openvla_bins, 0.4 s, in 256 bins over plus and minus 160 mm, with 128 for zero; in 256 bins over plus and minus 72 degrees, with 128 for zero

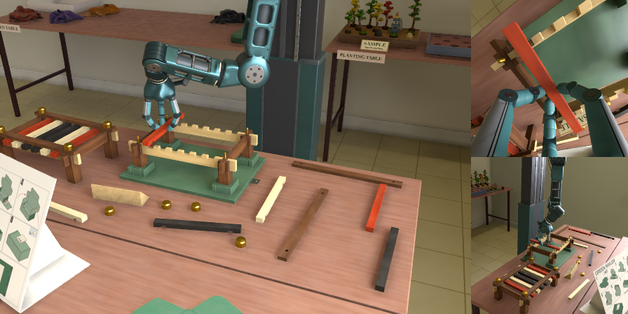R -220 -95 1429, 0 88 47, 14 47 -87, 19, tips 0 -16 150, 20 12 153, -13 8 150. Base. Camera 1466, 0 -88 -47

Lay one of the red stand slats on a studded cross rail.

128 131 131 128 129 127 8 128 128 128 128 128 128 128 128 128 128 128 128
